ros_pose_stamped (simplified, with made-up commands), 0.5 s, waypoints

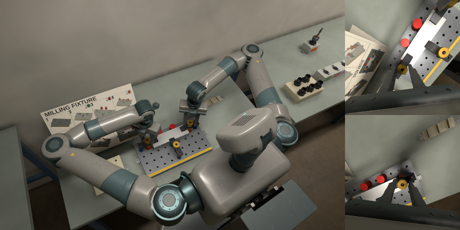R 417 -98 104, 0 0 -100, -61 -79 0, 43. L 437 141 104, 0 0 -100, -80 -60 0, 41. Base. Camera -58 341 1136, 45 -31 -83, -51 -86 4
right_pose: {position: {x: 0.4169, y: -0.0981, z: 0.1038}, orientation: {x: 0.946, y: -0.325, z: 0.000, w: 0.000}}
right_gripper: {position: 0.0429}
left_pose: {position: {x: 0.4375, y: 0.1408, z: 0.1042}, orientation: {x: -0.894, y: 0.448, z: 0.000, w: 0.000}}
left_gripper: {position: 0.0410}
base: {forward: 0.0000, left: 0.0000, turn_left: 0.000}

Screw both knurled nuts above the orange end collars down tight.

right_pose: {position: {x: 0.4171, y: -0.0982, z: 0.1044}, orientation: {x: 0.998, y: -0.065, z: -0.001, w: 0.001}}
right_gripper: {position: 0.0409}
left_pose: {position: {x: 0.4378, y: 0.1406, z: 0.1047}, orientation: {x: -0.981, y: 0.196, z: 0.001, w: 0.000}}
left_gripper: {position: 0.0402}
base: {forward: 0.0000, left: -0.0001, turn_left: 0.000}
